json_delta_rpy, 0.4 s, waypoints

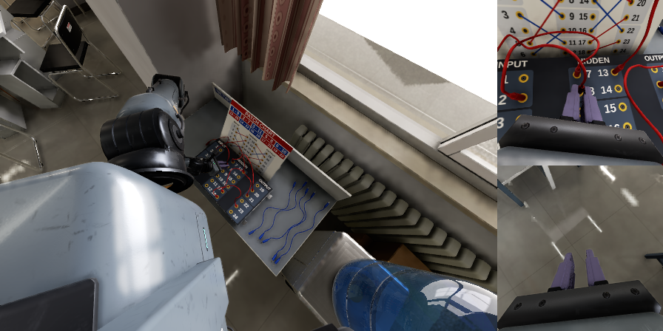R -278 33 820, -51 5 -86, -2 100 7, 24. L 142 415 882, 63 16 -76, 24 -97 0, 10. Base. Head 74 69. Camera 175 54 1745, 10 35 -93, 96 -27 0

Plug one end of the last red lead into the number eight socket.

{"left": {"position": {"x": -0.2, "y": -0.1, "z": -6.8}, "grip": 0.00}, "base": {"forward": -0.1, "left": -0.1, "turn_left": 0.0}}
